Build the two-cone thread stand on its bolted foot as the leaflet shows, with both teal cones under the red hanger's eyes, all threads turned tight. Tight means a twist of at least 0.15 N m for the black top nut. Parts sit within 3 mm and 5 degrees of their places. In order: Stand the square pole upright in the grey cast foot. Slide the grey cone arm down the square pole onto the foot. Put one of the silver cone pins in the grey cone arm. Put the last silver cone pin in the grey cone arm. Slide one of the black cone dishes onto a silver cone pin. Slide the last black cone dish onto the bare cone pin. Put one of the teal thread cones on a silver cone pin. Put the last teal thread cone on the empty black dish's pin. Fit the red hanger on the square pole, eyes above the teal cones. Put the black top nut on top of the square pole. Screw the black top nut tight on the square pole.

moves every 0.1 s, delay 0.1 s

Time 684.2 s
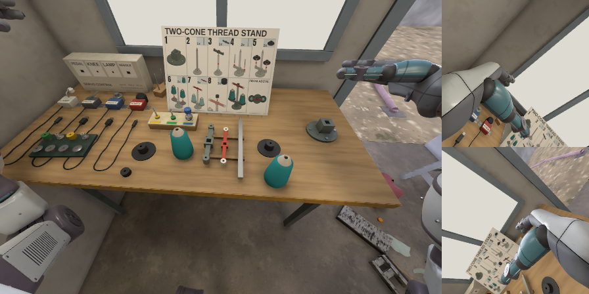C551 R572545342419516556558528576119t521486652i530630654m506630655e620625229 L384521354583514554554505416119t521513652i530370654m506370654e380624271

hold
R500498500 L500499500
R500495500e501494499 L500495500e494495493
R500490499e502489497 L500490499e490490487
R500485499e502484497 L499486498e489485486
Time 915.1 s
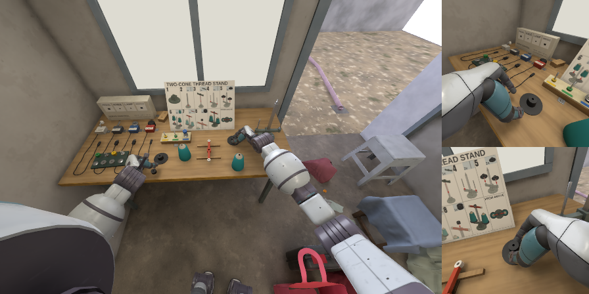C551 R520683413438575523535500594013t522534653i523580654m509554590e591638270 L405673364527579554589500455027t521474653i522410655m509445592e372635214

Ri501490498m500500496
Rm500500496
Rm500500496
hold
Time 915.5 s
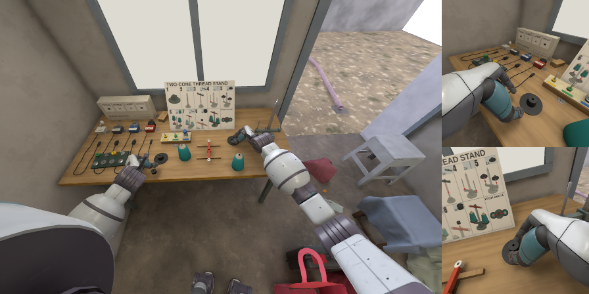C551 R520683413438575523535500594013t522534653i523580655m509554585e591638270 L405673364527579554589500455027t521474653i522410655m509445592e372635214

R500492500m500500496
R500477499
R503463493500501500500
R509457480500502500500m500501498
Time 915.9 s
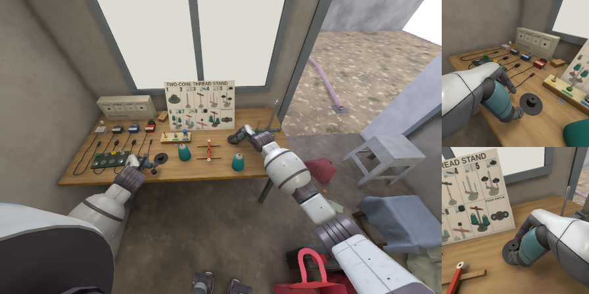C551 R521679413438575523536500593013t522534653i523580655m509555580e592638270 L405673364527579554589500455027t521474653i522410655m509445592e372635214

R514459466500503500500e525501474
R519462458500503500500
R523466456500504500500
R530469459500506500500
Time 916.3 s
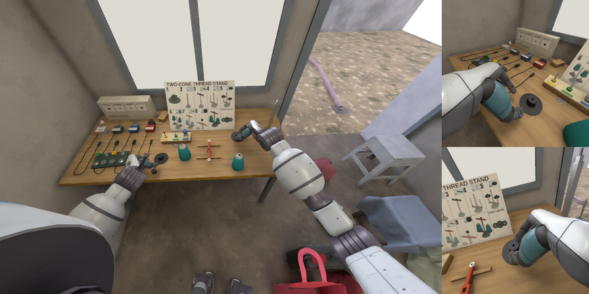C551 R526662401440575527540499592013t522534653i523580655m509556578e601639260 L405673364527579555589500455027t521474653i522410655m509445592e373635215

R538471466500507501500
R547475475499508501500e531491472
R554481485499508500500
R558484495500509500500
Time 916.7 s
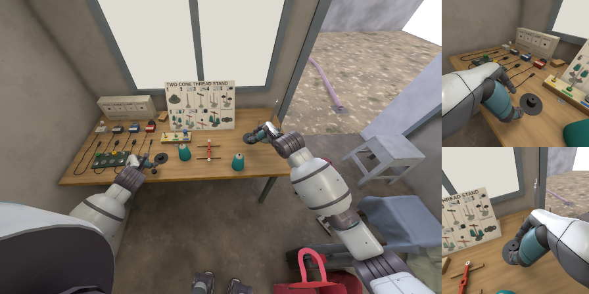C551 R542650387443575533549499587013t522534653i523580655m509556578e612638246 L406674364527579555589500455027t521474653i522410655m509445592e373635215

R559488504500509500500
R557491511500508500500e520486496
R556493519500508500500e518485503
R555495524500507500500
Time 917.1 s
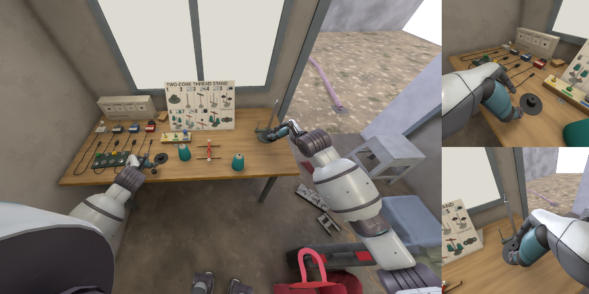C551 R566644388447575540560499580013t522534653i523580655m509556578e622633241 L405674364527579554589500455027t521474653i522410655m509445592e372635215

R551496527500506500500
R547497528500505499500
R540499527500505499500
R534499524500504500500
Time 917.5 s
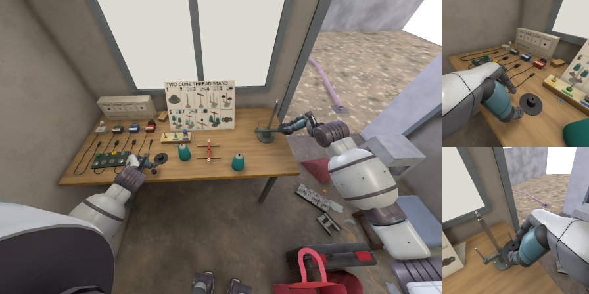C551 R588642399451575544566500575013t522534653i523580655m509556578e626628245 L405674364527579554589500455027t521474653i522410655m509445592e372635214

R526499520500503500500
R521499516500503499500
R513500510
hold
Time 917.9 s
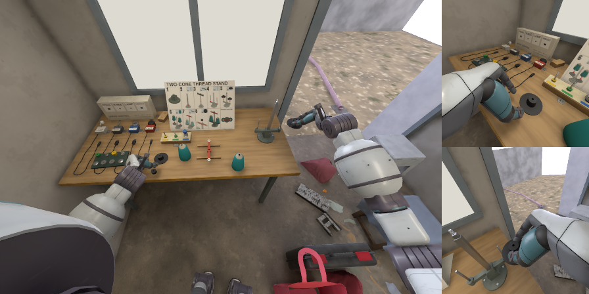C551 R600642408453575546570500572013t522534653i523580655m509556578e626625251 L405674364527579554589500455027t521474653i522410655m509445592e373635214

hold
hold
R500500500
hold
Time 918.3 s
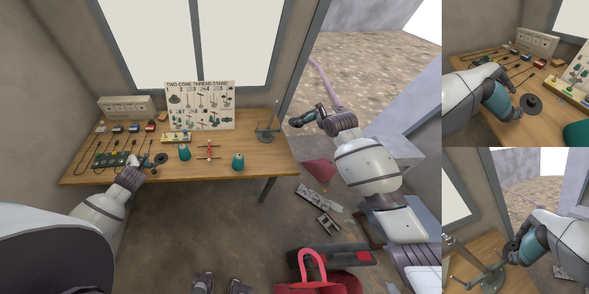C551 R602642409453575547570500571013t522534653i523580655m509556578e626625252 L405674364527579554589500455027t521474653i522410655m509445592e373635215

hold
R500499501
hold
hold
hold
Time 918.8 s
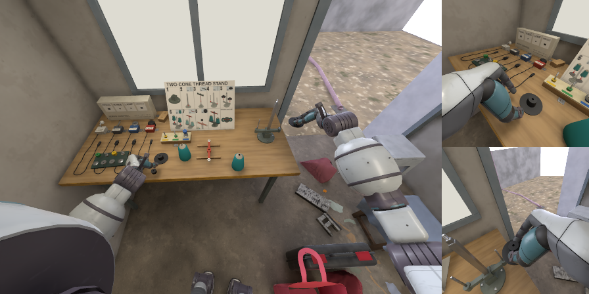C551 R602642409453575547570500571013t522534653i523580655m509556578e626625252 L405674364527579554589500455027t521474653i522410655m509445592e373635214

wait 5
L505503512
L510507524
L512511528e512513527
R500501501 L511513524e510510523
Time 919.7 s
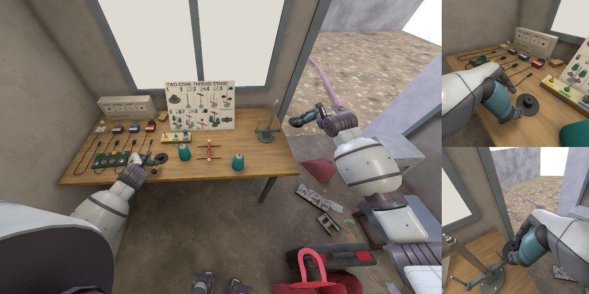C551 R602642409454575547570499571013t522534653i523580655m509556578e626625253 L407675369527579555589500455027t521474653i522410655m509445592e375637220

L509511518
L506508512
L504505506
hold
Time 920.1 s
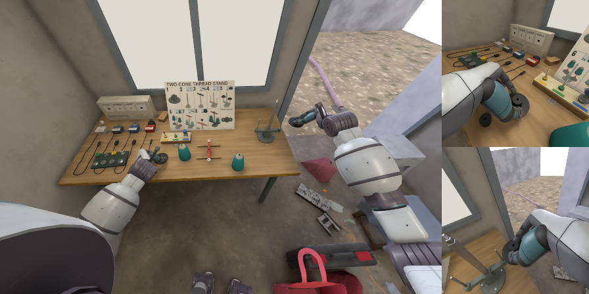C551 R602642409454575547570499571013t522534653i523580655m509556578e626625252 L411679377527579554589500455027t521474653i522410655m509445592e379641227

hold
hold
Lt500497500i500503500
Lt500493500i500506500
Lt500494500
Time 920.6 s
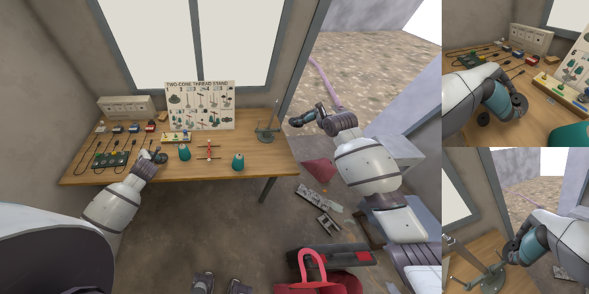C551 R602642409453575547570500571013t522534653i523580655m509556578e626625252 L411680378527579554589500455024t522473653i522411655m509445592e380642228

Lt500495500i501506500
Lt500496500i501506500
Lt500496500i501506500
Lt500499500i500503500
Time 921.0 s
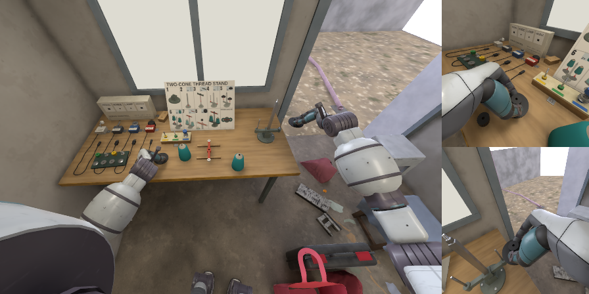C551 R602642409453575547570500571013t522534653i523580655m509556578e626625252 L411680378527579554589500455015t522467653i523418655m509445592e380642228

Lt500497499i500505499
Lt500492498i501509498m500500496
Lt501488497i502512497
Lm500500496
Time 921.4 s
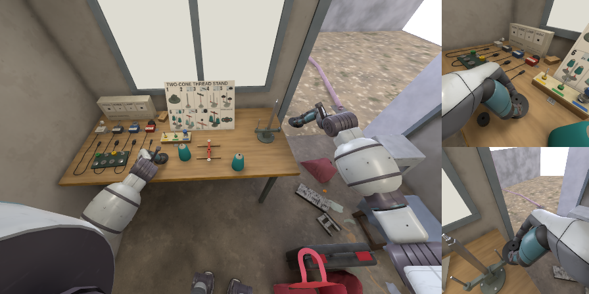C551 R602642409453575547570500571013t522534653i523580655m509556578e626625252 L411680378527579554589500455013t521466653i523420655m509445590e380641228

Lt501487497i502512496m500500496
Lm500500496
Lm500500496
hold
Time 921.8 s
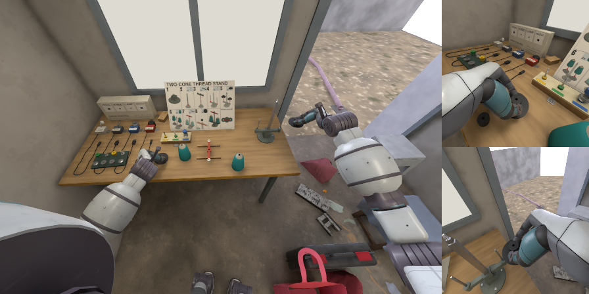C551 R602642409453575547570500571013t522534653i523580655m509556578e626625252 L411680378527579554589500455012t521466653i523421655m509445585e380642228

L500498500m500500496
L500484500
L502467501m500500496e489493507
L511455504500502500500
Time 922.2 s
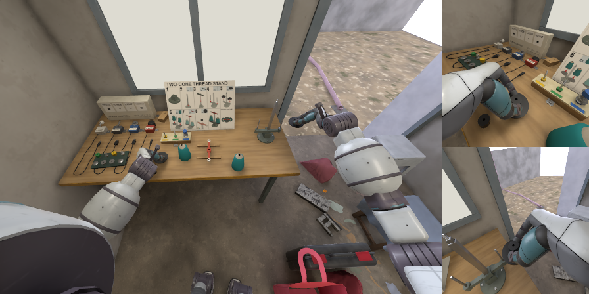C551 R602642409453575547570500571013t522534653i523580655m509556578e626625252 L411675378527579555589500455012t521466653i523421655m509445581e379641228

L523451507500504500500
L533451510500505500500e500499529
L540453512500506500500e503500536
L544457513500507500500e508502540
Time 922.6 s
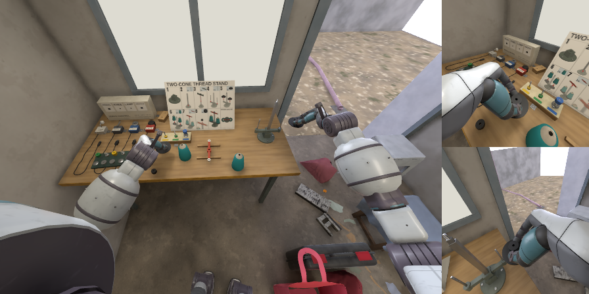C551 R602642409453575547570499571013t522534653i523580655m509556578e626625253 L422655381530579554587501451012t521466653i523421655m509445579e377640236

L548462514499507499500e514505542
L552467515500508499500e519505544
L554472516500509500500e524505543
L557480516500509500500e528506541
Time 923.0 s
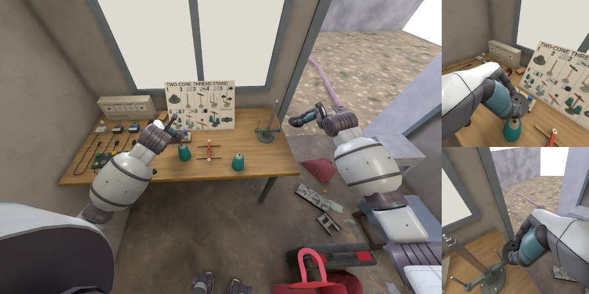C551 R602642409454575547570499571013t522534653i523580655m509556578e626625253 L443640387536579550581500442012t521466653i523421655m509445579e383641254

L558481517500509499500e531505541
L559486517500509499500e533504538
L559489517500509500500t503487497m500499500e534502536
L560492517500509500500e535501534
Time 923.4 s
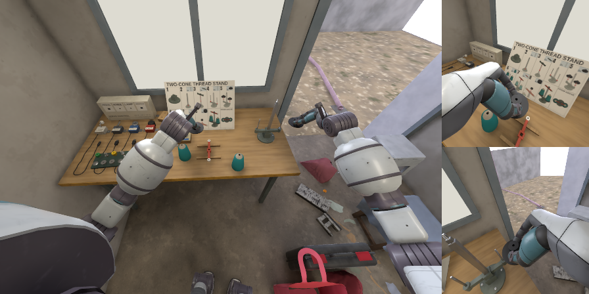C551 R602642409454575547570499571013t522534653i523580655m509556578e626625252 L468633394542579545573500432012t521466653i523421655m509445579e395643271

L560494517500509499500e536501531
L560497517500510499500e536500528
L561499517501510499500e536499526
L561503516501509499500e536498524
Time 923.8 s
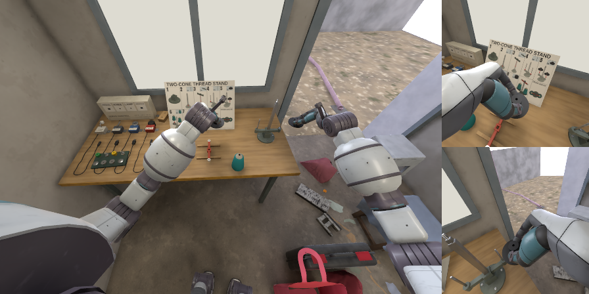C551 R602642409454575547570499571013t522534653i523580655m509556578e626625252 L494631401547579538563500423013t522466653i523421655m509444579e411644286

L559507516500509500500e536497522
L556508516500508500500e534496519
L551510515500508499500e531495515
L543513512500507499500e526497511
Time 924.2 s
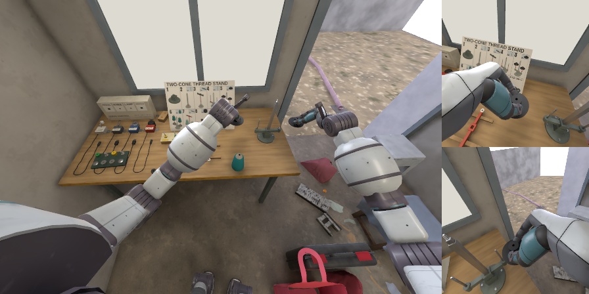C551 R602642409454575547570499571013t522534653i523580655m509556578e626625253 L518633408551580532553500415013t522466653i523421655m509444579e426642296

L536512510501505499500e521498508
L528510508501504499500
L521508506500503499500
L510505503
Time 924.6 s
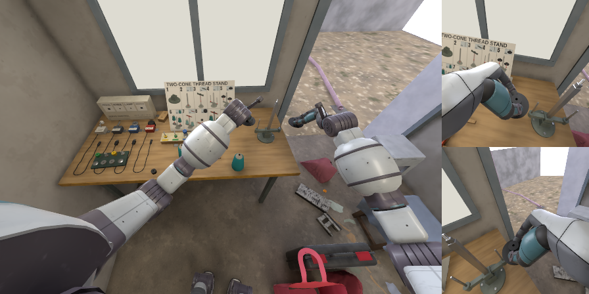C551 R602642409453575547570499571013t522534653i523580655m509556578e626625252 L533638412554579528546500411013t522466653i523421655m509444579e436640300

hold
L499500500
hold
hold
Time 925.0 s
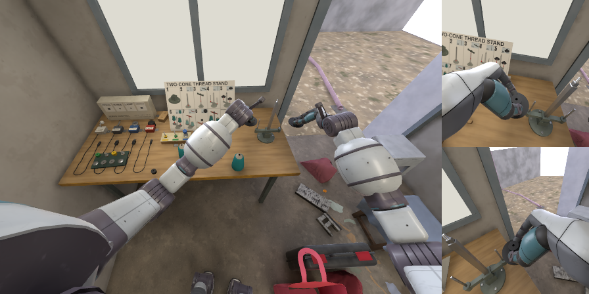C551 R602642409453575547570499571013t522534653i523580655m509556578e626625252 L535639412555579528546500411013t522466653i523421655m509444579e438640301

hold
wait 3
R489500511
R478501521e485502522
R472502526500500501500e482502527
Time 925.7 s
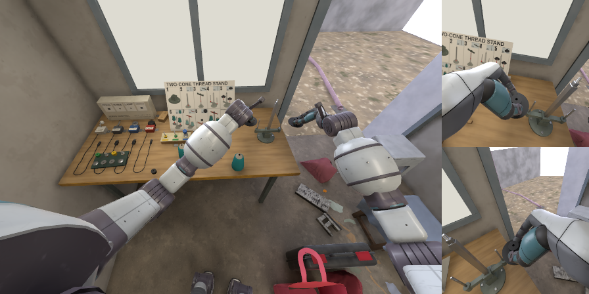C551 R601642411453575547570500571013t522534653i523580655m509556578e625625254 L535639413555579528546500411013t522466653i523421655m509444579e438640301

R476501524
R481504518
R488504512
R494503505
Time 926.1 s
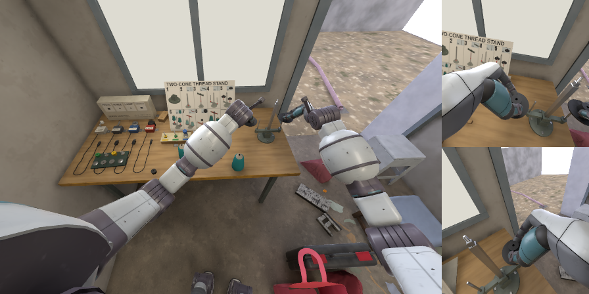C551 R590643420453575546570500571013t522534653i523580655m509556578e618626264 L535639412555579528546499411013t522466653i523421655m509444579e439640300

hold
hold
hold
R500501500
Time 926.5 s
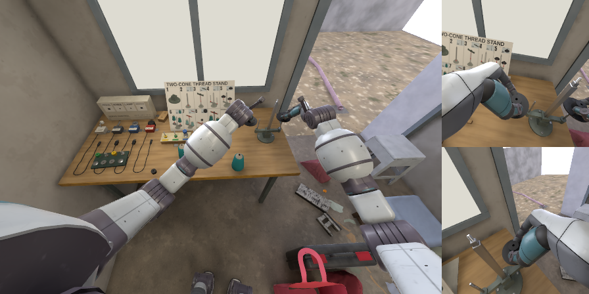C551 R589644421453575547570500571013t522534653i523580655m509556578e616626265 L535639412555579528546500411013t522466653i523421655m509444579e438640301

R500502500
R500504500
R500505500
R500506500
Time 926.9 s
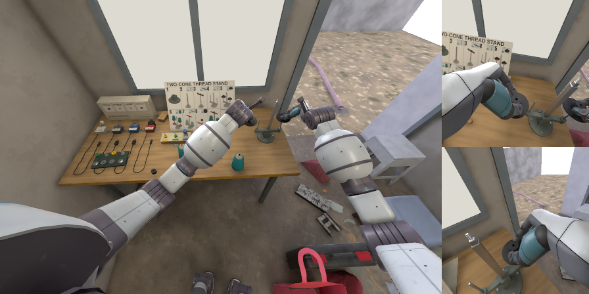C551 R589645421453575547570500571013t522534653i523580655m509556578e616627265 L535639412555579528546500411013t522466653i523421655m509444579e438640301

R500505500
R500505499
R500505499
R500505500
